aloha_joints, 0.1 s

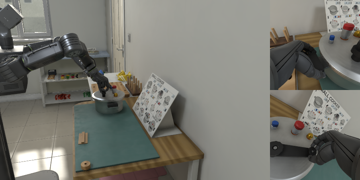R joints 116 19 -127 102 74 -75 120, 553 -105 166, 0 0 -100, 80 -60 0, 22, tips 12 21 104, 21 56 105, 4 57 105, -8 35 47, -18 35 43. L joints 103 26 -141 83 62 7 100, 615 59 92, -10 -64 -77, -99 16 0, 60, tips 13 -3 105, 18 -76 105, 3 -76 106, -11 -76 102, -23 -77 91. Torso joints 707. Base. Camera 184 -1386 624, 40 86 -33, 91 -42 0
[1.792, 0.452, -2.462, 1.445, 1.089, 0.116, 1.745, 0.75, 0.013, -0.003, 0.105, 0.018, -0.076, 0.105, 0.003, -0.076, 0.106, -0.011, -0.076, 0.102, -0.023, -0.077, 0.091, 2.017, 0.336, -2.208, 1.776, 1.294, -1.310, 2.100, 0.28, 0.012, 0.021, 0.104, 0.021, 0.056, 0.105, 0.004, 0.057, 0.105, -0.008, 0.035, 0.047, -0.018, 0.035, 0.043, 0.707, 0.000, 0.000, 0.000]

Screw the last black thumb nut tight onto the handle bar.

[1.791, 0.453, -2.460, 1.446, 1.089, 0.113, 1.743, 0.56, 0.013, -0.008, 0.105, 0.018, -0.072, 0.105, 0.003, -0.074, 0.106, -0.010, -0.077, 0.102, -0.023, -0.078, 0.091, 2.060, 0.340, -2.252, 1.805, 1.291, -1.236, 2.056, 0.28, 0.012, 0.021, 0.104, 0.020, 0.055, 0.105, 0.004, 0.056, 0.105, -0.008, 0.034, 0.047, -0.018, 0.034, 0.044, 0.708, 0.000, 0.000, 0.000]
